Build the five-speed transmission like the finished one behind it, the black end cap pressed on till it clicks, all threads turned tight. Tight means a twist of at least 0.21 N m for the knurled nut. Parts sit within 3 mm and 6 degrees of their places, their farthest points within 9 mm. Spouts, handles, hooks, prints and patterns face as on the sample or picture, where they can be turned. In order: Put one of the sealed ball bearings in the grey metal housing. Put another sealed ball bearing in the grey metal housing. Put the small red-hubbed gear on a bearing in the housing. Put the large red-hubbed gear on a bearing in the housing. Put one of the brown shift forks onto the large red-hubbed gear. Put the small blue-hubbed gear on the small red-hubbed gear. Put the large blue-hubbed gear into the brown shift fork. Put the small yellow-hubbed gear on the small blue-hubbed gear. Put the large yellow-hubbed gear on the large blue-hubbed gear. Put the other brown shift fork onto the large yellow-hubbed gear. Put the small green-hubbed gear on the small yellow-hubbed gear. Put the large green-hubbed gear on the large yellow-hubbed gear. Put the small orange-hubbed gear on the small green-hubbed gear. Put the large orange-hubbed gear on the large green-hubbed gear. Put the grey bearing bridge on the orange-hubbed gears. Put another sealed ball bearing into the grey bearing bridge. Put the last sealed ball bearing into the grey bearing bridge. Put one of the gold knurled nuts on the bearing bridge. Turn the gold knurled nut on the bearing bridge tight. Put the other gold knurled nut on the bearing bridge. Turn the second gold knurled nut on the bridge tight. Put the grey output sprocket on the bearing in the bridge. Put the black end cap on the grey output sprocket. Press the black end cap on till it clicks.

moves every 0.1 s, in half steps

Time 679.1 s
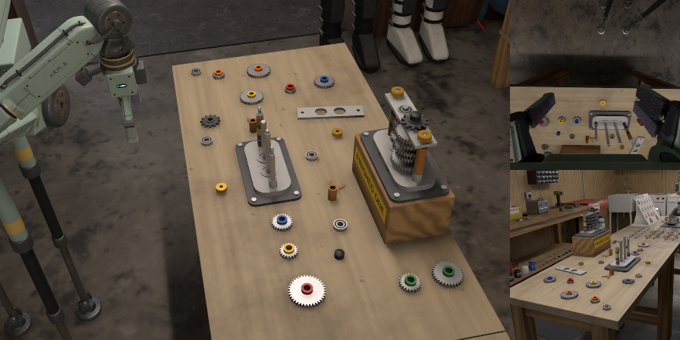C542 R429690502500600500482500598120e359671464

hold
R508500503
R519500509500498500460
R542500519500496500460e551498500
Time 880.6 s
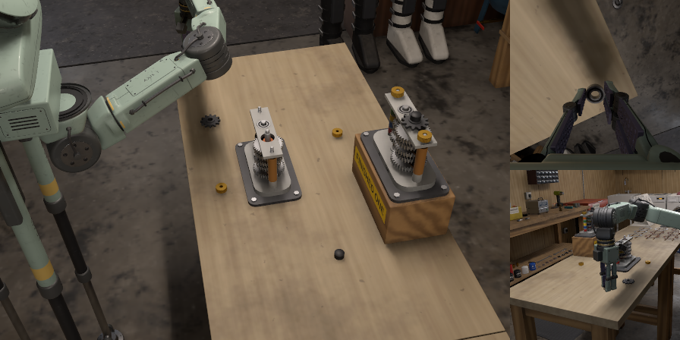C542 R450736642500600501406500535030e467683554

R535430425e522460429
R537440419e521466422
R538444413e519470418
R541450409e518476414
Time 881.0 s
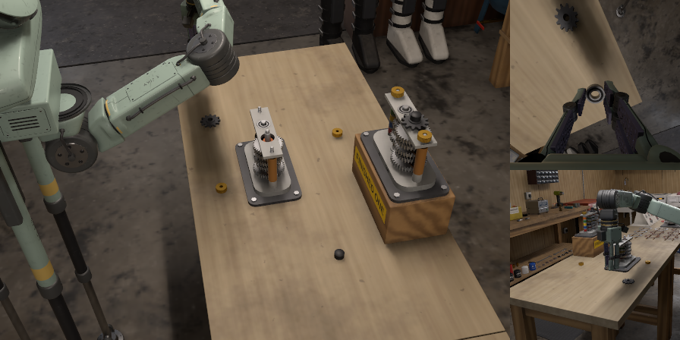C542 R457723624500600501406500535030e471675538

R542454405e514480411
R542460405e510484411
R544462404e507488408
R544466404e503492409
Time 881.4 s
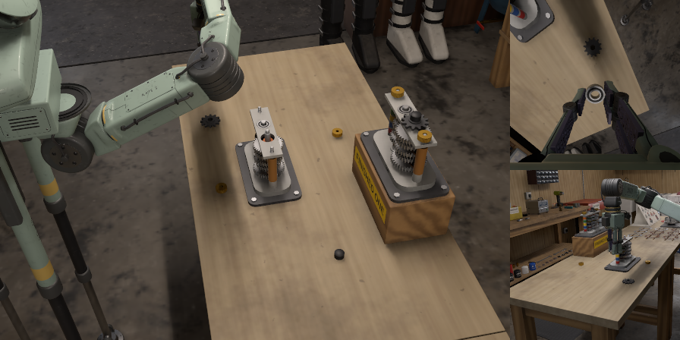C542 R466714605500600501406500535030e474672518

R544472404e500498411
R545474400e496500410
R544478402e492502414
R544482402e488508413
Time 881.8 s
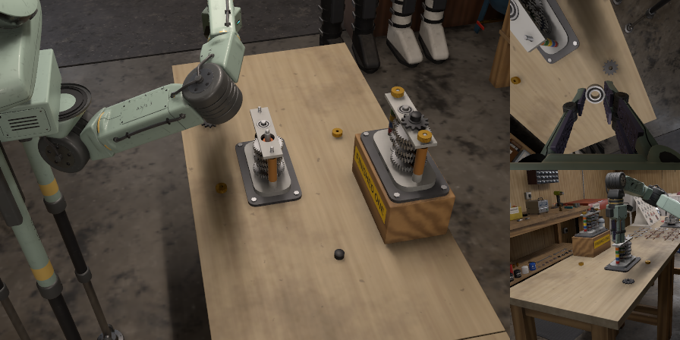C542 R475709584500600501406500535030e473672499

R545484400e486512415
R545488400e483514418
R547492398e481516420
R544494402498500500500e478518425
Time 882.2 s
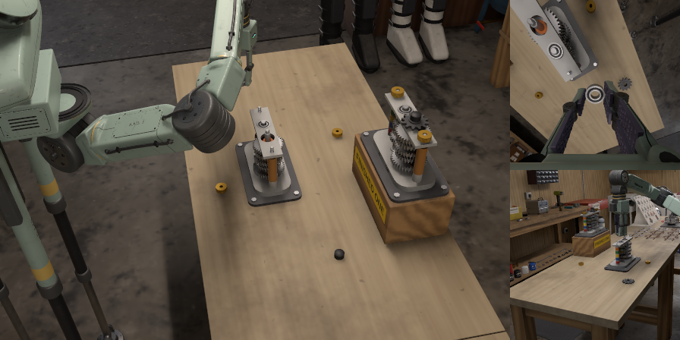C542 R485707563500600501406500535030e469675481

R545496398e464502423
R545500400e455490426
R544502402e458498432
R542510405e467514440
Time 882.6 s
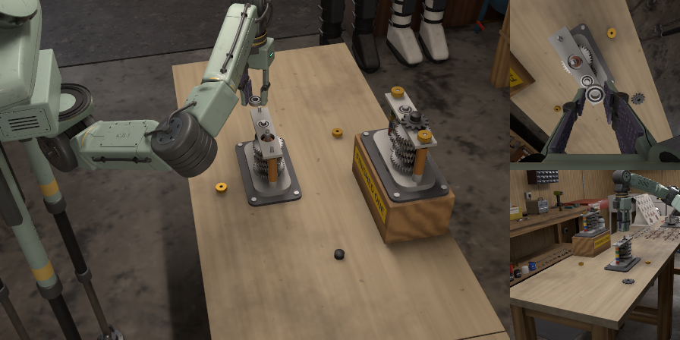C542 R494707542500600500406500535030e461675465

R538522415e462506445
R529526436e466494460
R516526462e478498476
R507518485
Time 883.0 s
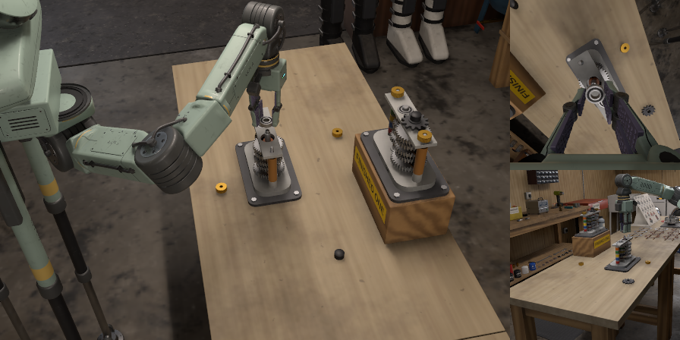C542 R499712530500600500406500535030e455676456

R503510496
hold
hold
hold
R500508500
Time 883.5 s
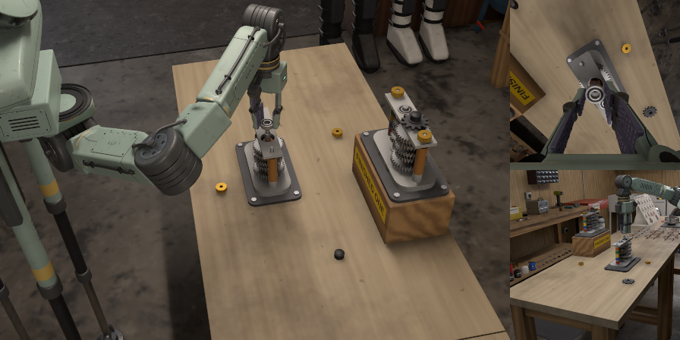C542 R499713530500600500406500535030e455677455

R500514500
R500520500
R500522500
R500522500
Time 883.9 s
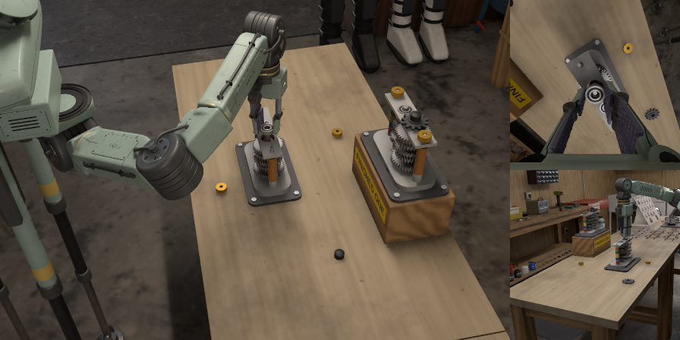C542 R499717530500600500406500535030e455679455

R500520500
R500518500
R500516500500500500510
R500510500500500500507
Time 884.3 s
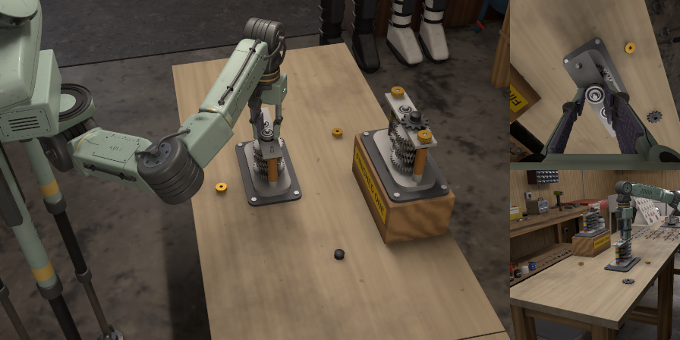C542 R499721530500600500406500535033e455681454

hold
hold
R500498500
R500490500
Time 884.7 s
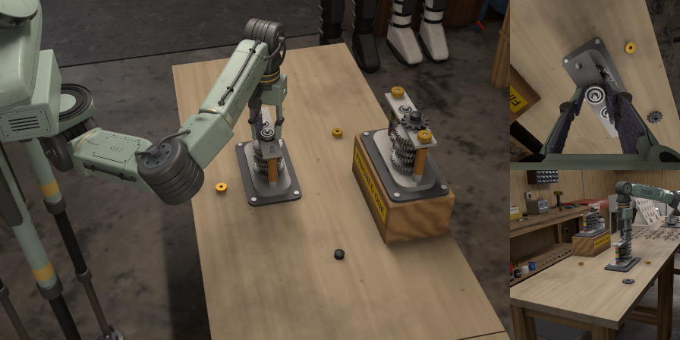C542 R499721530500600500406500535037e455682454

R500484500
R500486500
R500494500
hold
R500500500500500500481
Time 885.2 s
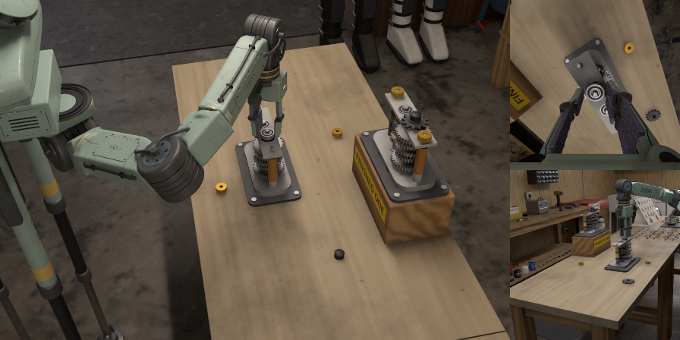C542 R499718530500600500406500535037e455681454

hold
hold
hold
hold
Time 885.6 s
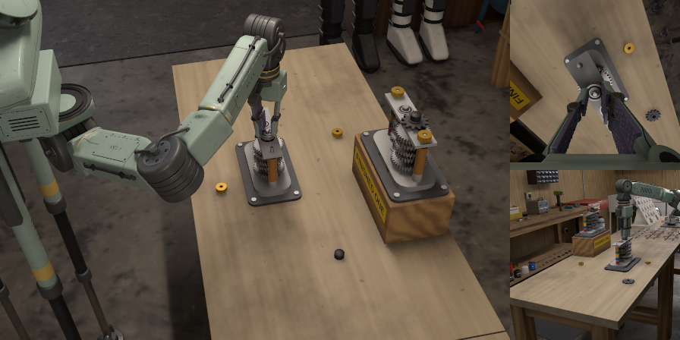C542 R499718530500600500406500535018e455680454

hold
hold
R500508500e498498498
R500516500e497500495
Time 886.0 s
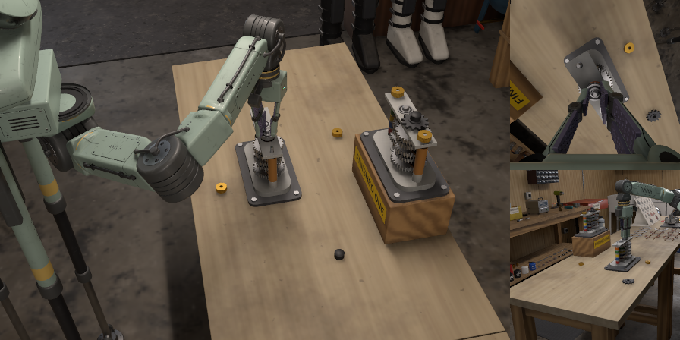C542 R499719530500600500406500535018e455680454

R500524500
R500534500
R500542500
R500542500
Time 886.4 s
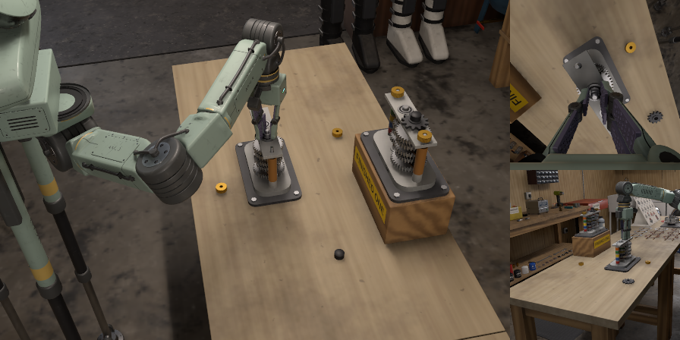C542 R499721530501600500406501535018e455681454

R500536498
R500534498
hold
hold
